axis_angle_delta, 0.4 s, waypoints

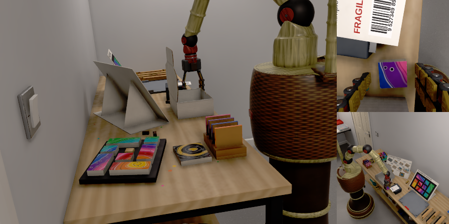R 417 -427 883, -1 0 -100, -97 -26 1, 74. Base. Camera 451 1271 1307, 6 -95 -29, -100 -4 -8

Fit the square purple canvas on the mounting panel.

position: 0.0 0.0 -1.4; gripper: 6.0
base: 0.0 0.0 0.0
